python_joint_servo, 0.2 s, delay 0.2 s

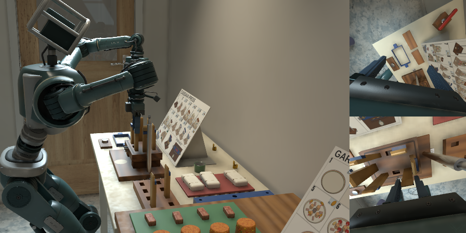R joints 114 26 -106 118 -72 76 87, 349 -56 180, -1 1 -100, -1 -100 -1, 35. L joints 140 61 -126 92 -68 99 -104, 440 383 305, 0 0 -100, 77 -63 0, 110. Torso joints 306. Base. Camera 38 -1617 658, 28 92 -26, 96 -28 3
right.servo_j([1.991, 0.457, -1.843, 2.054, -1.256, 1.328, 1.513])
right.gripper.move(0.035)
left.servo_j([2.444, 1.061, -2.198, 1.603, -1.179, 1.727, -1.817])
left.gripper.move(0.110)
torso.move(0.306)
base.move(0.000, 0.000, 0.000)

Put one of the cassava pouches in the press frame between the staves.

right.servo_j([2.029, 0.466, -1.804, 2.037, -1.202, 1.375, 1.488])
